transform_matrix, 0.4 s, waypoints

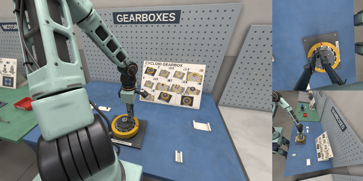R 390 34 100, 0 0 -100, -99 -11 0, 18. Base. Camera -72 -148 584, 80 25 -54, 28 -96 -3
matrix: 0.106 -0.994 0.004 0.390 -0.994 -0.106 0.002 0.034 -0.002 -0.004 -1.000 0.100; gripper: 0.018
base: 0.000 0.000 0.000

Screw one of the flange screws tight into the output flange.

matrix: 0.850 -0.527 0.001 0.395 -0.527 -0.850 -0.003 0.037 0.002 0.003 -1.000 0.100; gripper: 0.014
